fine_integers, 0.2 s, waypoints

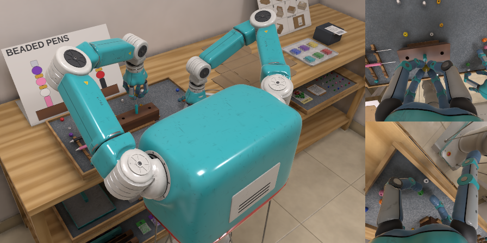R 341 -210 52, 0 -1 -100, 5 100 -1, 24, tips 0 -19 111, 90 0 114, 0 19 111, -97 0 108. L 463 -23 160, 12 -8 -99, 56 -82 14, 13, tips 0 13 123, 13 0 123, 0 -13 123, -13 0 123. Base. Camera -418 564 930, 56 -52 -65, -65 -76 6
34053,-21045,5154,-826,-31384,106,2414,0,-1886,11116,8989,0,11390,0,1868,11111,-9651,0,10819,46310,-2294,15985,28886,8924,1401,1258,0,1253,12301,1305,0,12294,0,-1345,12261,-1303,0,12276,0,0,0

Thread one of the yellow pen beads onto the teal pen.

34053,-21047,5153,-826,-31384,106,2433,0,-1855,11163,9361,0,11054,0,1916,11107,-9678,0,10800,46353,-2295,15390,28882,8928,1402,0,0,1072,12240,942,0,12153,0,-1062,12197,-1032,0,12147,-22,1,-3
